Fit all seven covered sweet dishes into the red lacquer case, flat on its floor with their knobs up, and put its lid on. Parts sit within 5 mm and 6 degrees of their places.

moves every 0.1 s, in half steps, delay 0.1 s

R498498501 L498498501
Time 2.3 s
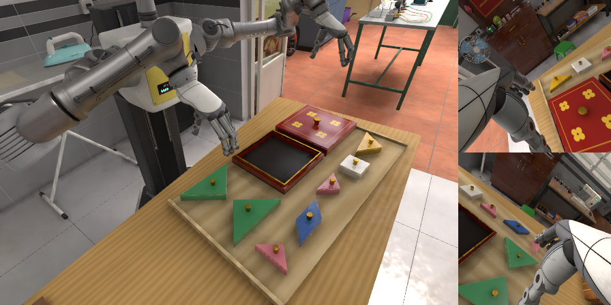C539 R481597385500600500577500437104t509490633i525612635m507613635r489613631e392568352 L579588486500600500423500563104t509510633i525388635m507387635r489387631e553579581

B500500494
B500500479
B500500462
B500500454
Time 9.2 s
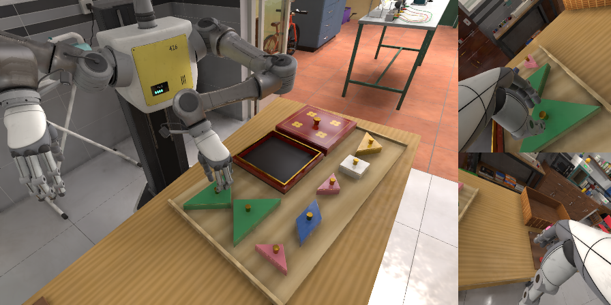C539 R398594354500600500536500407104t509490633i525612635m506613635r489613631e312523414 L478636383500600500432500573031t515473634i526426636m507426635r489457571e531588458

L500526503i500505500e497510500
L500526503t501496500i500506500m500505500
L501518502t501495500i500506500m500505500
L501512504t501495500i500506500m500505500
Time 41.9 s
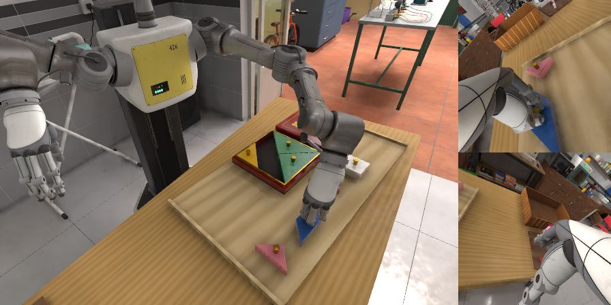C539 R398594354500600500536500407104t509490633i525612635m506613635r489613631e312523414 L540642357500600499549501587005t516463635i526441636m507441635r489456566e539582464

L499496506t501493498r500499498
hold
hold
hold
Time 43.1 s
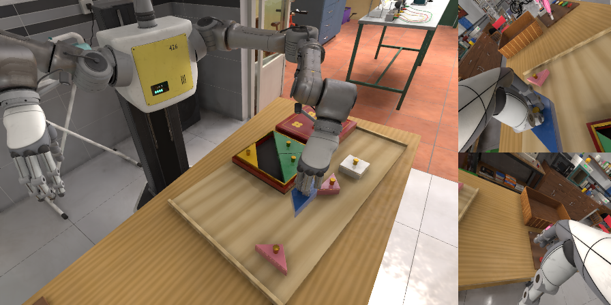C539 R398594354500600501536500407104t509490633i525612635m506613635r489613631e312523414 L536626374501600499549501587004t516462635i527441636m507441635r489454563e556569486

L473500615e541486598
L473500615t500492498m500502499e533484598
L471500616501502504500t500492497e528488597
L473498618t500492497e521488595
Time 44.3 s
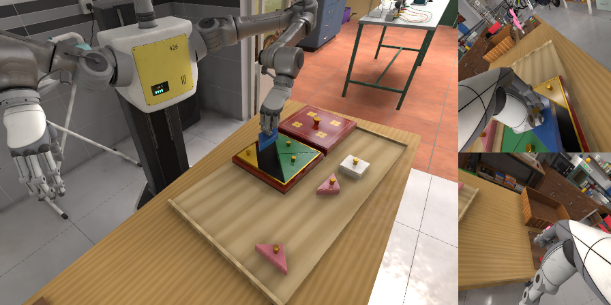C539 R398594354500600500536500407104t509490633i525612635m506613635r489613631e312523414 L521629440500600498551502586005t516462634i526441636m507441635r489454562e565563543

L495516514
L498504504501500502500
L500498503
hold
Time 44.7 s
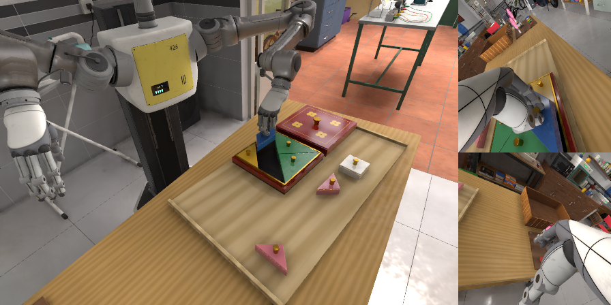C539 R398594354500600500536500407104t509490633i525612635m506613635r489613631e312523414 L520632442499600499551502586005t516462634i526441636m507441635r489454562e565564544

hold
hold
L500500500
hold
hold
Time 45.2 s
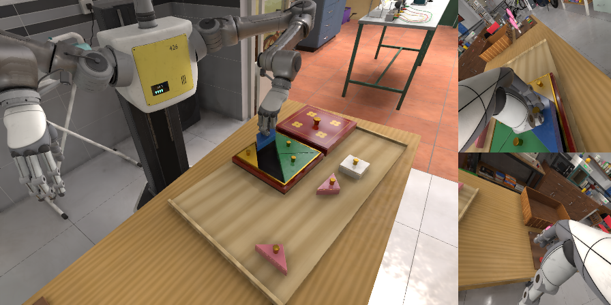C539 R398594354500600500536500407104t509490633i525612635m506613635r489613631e312523414 L521632442499600499551502586005t516462634i526441636m507441635r489454562e565564544

hold
L498498501500498500500
L498500501
L498500501498496501500
L498502501497496500500
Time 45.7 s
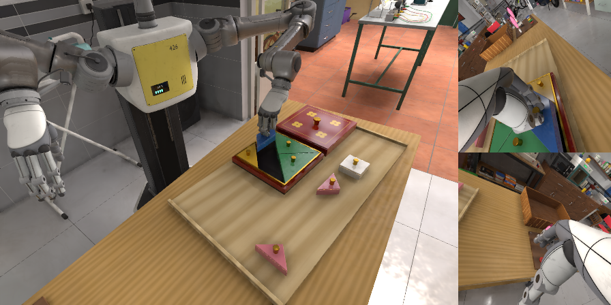C539 R398594354500600500536500407104t509490633i525612635m506613635r489613631e312523414 L520632441498600498549502587005t516462634i526441636m507441635r489454562e565564544

L498508501
L498514501
L500520500
L500524503
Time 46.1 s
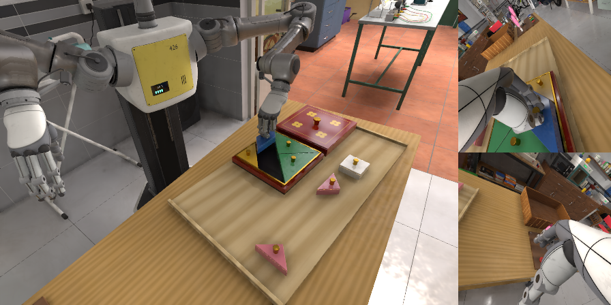C539 R398594354500600500536500407104t509490633i525612635m506613635r489613631e312523414 L520636441499600498549502587005t516462634i526441636m507441635r489454562e565567544

L499524506t500492498
L499520508
L498514507
L498510504
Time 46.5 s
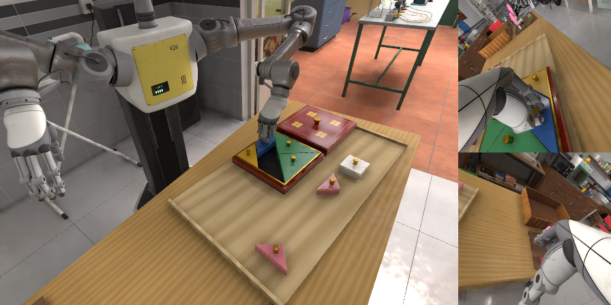C539 R398594354500600500536500407104t509490633i525612635m506613635r489613631e312523414 L520640442499600498549502587005t516462634i526441636m507441635r489454562e565570544

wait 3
L500502503t500496499i499503499m500501500
Lt500501500i500501500m500501500
Li500499500m500499500
Lt500501500i500499500
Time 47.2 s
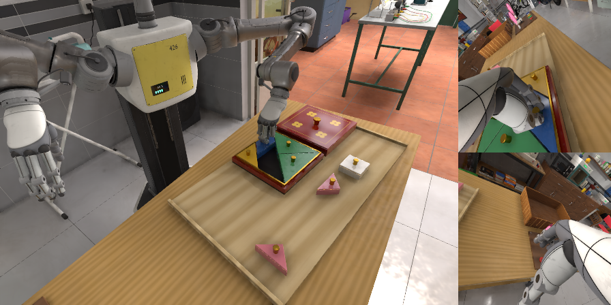C539 R398594354500600500536500407104t509490633i525612635m506613635r489613631e312523414 L520641442499600498549502587007t516463634i527440636m507440636r489454562e565570544

Lt500501500i500498500m500498500
Lt500502500i500498500
Lt499506500i500494500m500494500
Lt498510500i500487500m500489500r500502504
L500502503t498515499i500484499m500488499r500501506
Lt498515500i499484498m500492500r500501506
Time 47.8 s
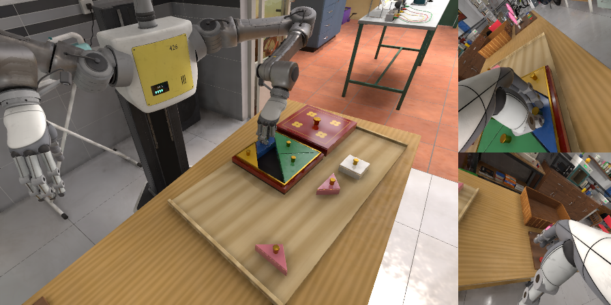C539 R398594354500600500536500407104t509490633i525612635m506613635r489613631e312523414 L520641442499600498549502587020t516468634i526432636m507431635r489455564e565570544

Lt498512500i499493499r500501505
L500500503t499508500i499501500
L500496503i500504501r500501502
L500490503t500503501i500504501
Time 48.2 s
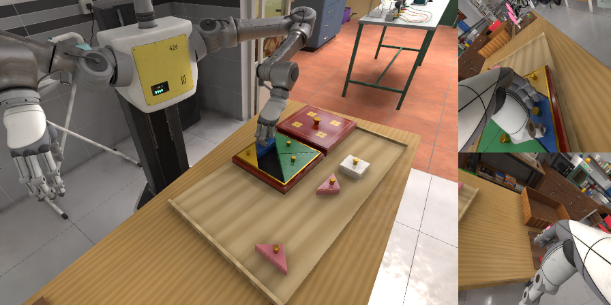C539 R398594354500600500536500407104t509490633i525612635m506613635r489613631e312524414 L520641442499600498549502587040t513481633i525424635m507426635r489457571e565570544

L500478503t500497501
L500468497t501493501
L498464474500496500500t501491500
L497466447500492500500
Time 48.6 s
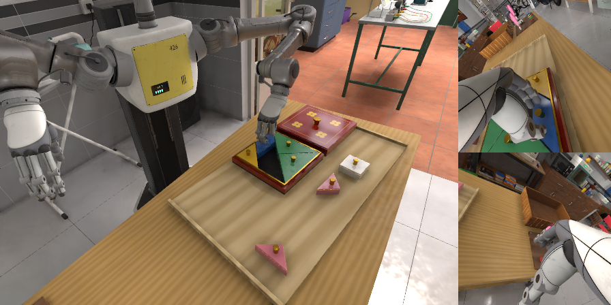C539 R398594355500600500536500407104t509490633i525612635m506613635r489613631e312523414 L520635440499600498548502588034t514476634i525426636m507426635r489457571e565568543

L496476417500488500500e506504417
L494488398500484500500e503514396
L493496387500482500500
L493498387499482498500
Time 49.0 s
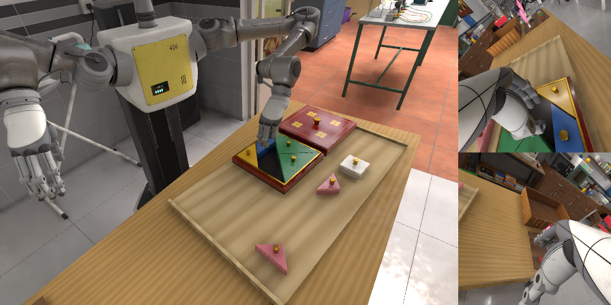C539 R398594354500600500536500407104t509490633i525612635m506613635r489613631e312523414 L519632420498600499539502592031t515473634i525426636m507426635r489457571e566570524

L493498387499482498500
L494498385499482498500
L494498385499482498500
L494498385498482497500
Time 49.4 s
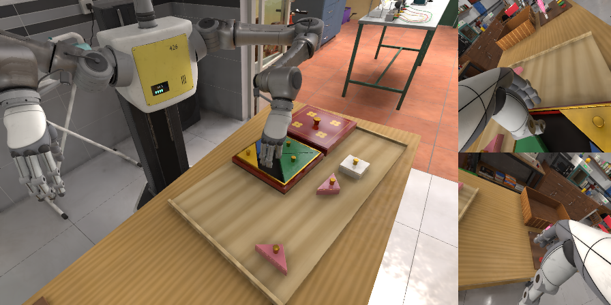C539 R398594354500600500536500407104t509490633i525612635m506613635r489613631e312523414 L518632399498600500528500596031t515473634i525426636m507426635r489457571e562574501

L494496385498482497500
L495498387498482497500e452508400
L495498387496482498500e447506402
L495498387496482498500e438506398
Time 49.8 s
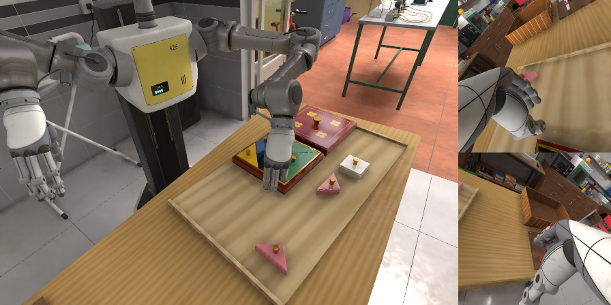C539 R398594354500600500536500407104t509490633i525612635m506613635r489613631e312523414 L517632375499600501516500599031t515473634i525426636m507426635r489457571e552575480

L494498388499482498500e428508401
L494496385498482497500e418506404
L494498388496482498500
L496504397498484497500
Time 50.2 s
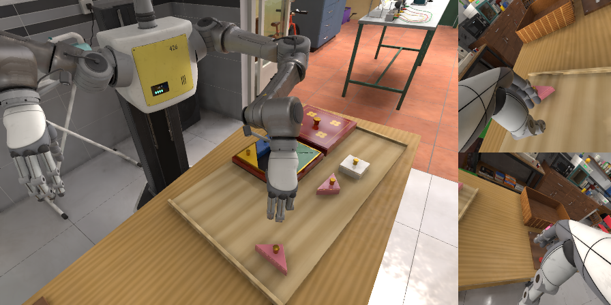C539 R398594354500600500536500407104t509490633i525612635m506613635r489613631e312523414 L516632348499600501502499600031t515473634i525426636m507426635r489457571e535576460

L497512418498488497500
L498516446498492497500
L500514474496494498500
L502504493
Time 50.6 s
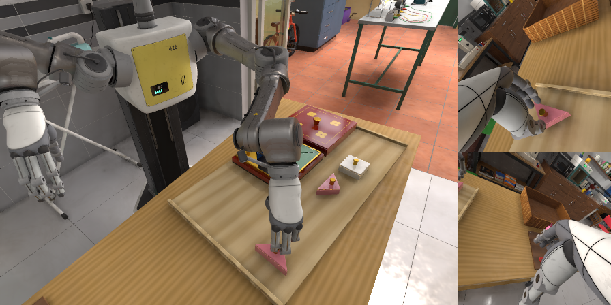C539 R398594354500600500536500407104t509490633i525612635m506613635r489613631e312523414 L515635335499600501496499600031t515473634i525426636m507426635r489457571e520578448

hold
hold
hold
hold
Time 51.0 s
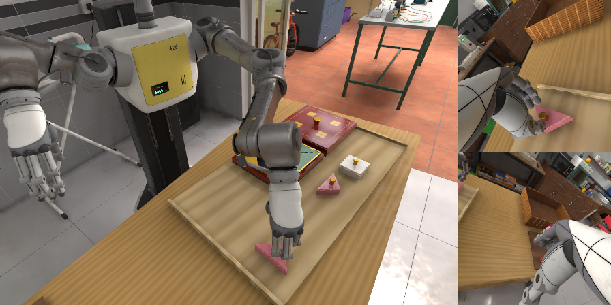C539 R398594354500600500536500407104t509490633i525612635m506613635r489613631e312523414 L515636334500600500495500600031t515473634i525426636m507426635r489457571e520579448

L501508504t500497500i500504500m500504500
L499520506t501496500i500506500m500505500
L499526506i500506500m500505500
L501524504t501496500i500506500m500505500
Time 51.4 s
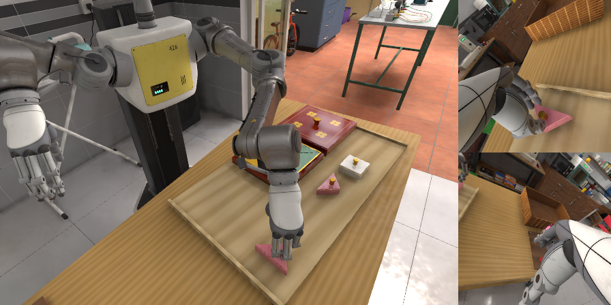C539 R398594354500600500536500407104t509490633i525612635m506613635r489613631e312523414 L515639335500600500495500600023t515470634i525431636m507431635r489457571e520581449

L500516503t501496500i500506500m500505500
L498510504i500506500m500505500
L498504504t501496500i500506500m500505500
Lt501496500i500506500m500505500
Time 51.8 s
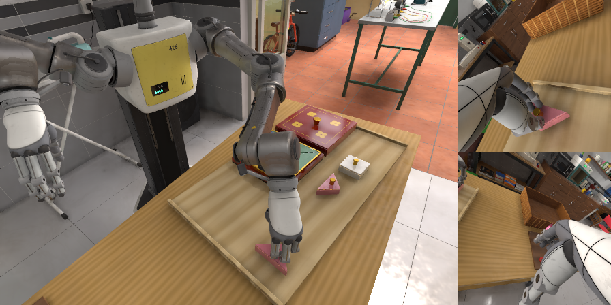C539 R398594354500600500536500407104t509490633i525612635m506613635r489613631e312523414 L515642335500600500495500600012t516466634i526438636m507437636r489457571e520583448

Lt501496500i500507499m500506499
Lt500501500i500502499m500506500
Lt500501500m500505500
Lt501494498i499503499m500500499
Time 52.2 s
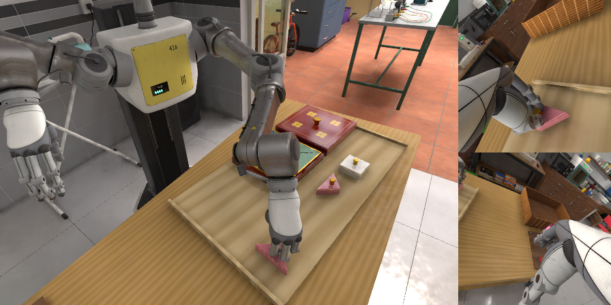C539 R398594354500600500536500407104t509490633i525612635m506613635r489613631e312523414 L515642335500600500495500600007t516466635i526442636m507442636r489457571e520583448

Lt501490498i499504499m500499499r500500497
Lt501493499
Lm500501499r500500497
Lt500495499m500502499r500499497
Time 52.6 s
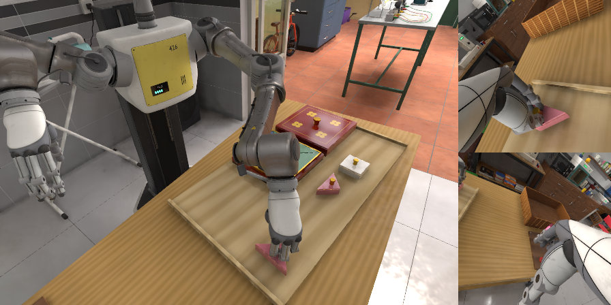C539 R398594354500600500536500407104t509490633i525612635m506613635r489613631e312523414 L515642335500600500495500600006t516463634i526442636m507441635r489457568e520583448

hold
Lr500499498
Lr500499498
L499496506
hold
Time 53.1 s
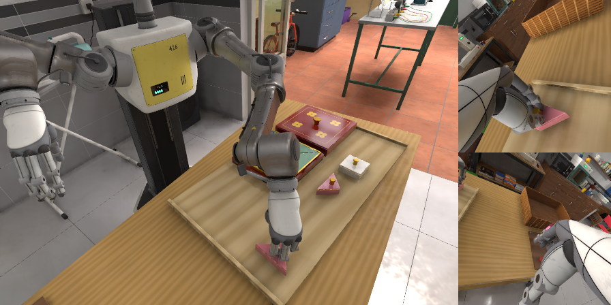C539 R398594354500600500536500407104t509490633i525612635m506613635r489613631e312523414 L515642335500600500495500600006t516463634i526442636m507441635r489455565e520583449

hold
hold
L501478507
L501460514
